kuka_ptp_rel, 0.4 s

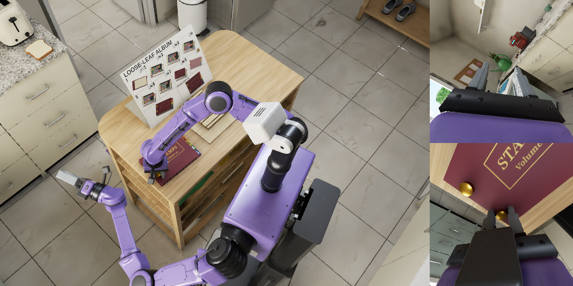R joints 119 -10 34 83 -22 -52 123, 496 10 37, 0 0 -100, -83 -56 0, 31. L joints 49 39 118 86 146 -55 -131, 738 238 211, 98 10 20, 22 -30 -93, 52. Torso joints 795. Base. Camera 19 495 1453, 21 -45 -87, -88 -47 3

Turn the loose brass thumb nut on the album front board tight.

R: PTP_REL {A1 0.77, A2 -1.08, A3 -1.14, A4 -0.07, A5 2.34, A6 0.53, A7 4.48}
R: GRIP(0.2)
L: GRIP(52.0)
